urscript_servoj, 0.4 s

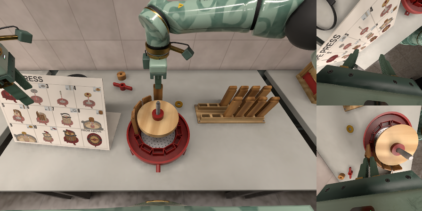R joints 108 8 -107 80 -103 93 -49, 487 -5 1088, 1 0 -100, -100 1 -1, 7. L joints 101 73 -87 112 138 -122 23, 403 373 1138, 0 -1 -100, -85 -52 1, 61. Torso joints 404. Base. Head -1 52. Camera 120 0 1434, 62 -1 -79, -1 -100 0
servoj([1.8776, 0.1427, -1.8662, 1.3977, -1.7900, 1.6205, -0.8538]) # right
rq_move(239) # right
servoj([1.7701, 1.2749, -1.5138, 1.9495, 2.4119, -2.1275, 0.3947]) # left
rq_move(115) # left
set_torso([0.404])
set_base([0.000, 0.000, 0.0000])
set_head([-0.0139, 0.9062])

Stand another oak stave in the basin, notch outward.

servoj([1.8694, 0.1667, -1.8608, 1.4674, -1.8032, 1.5971, -0.7956]) # right
rq_move(255) # right
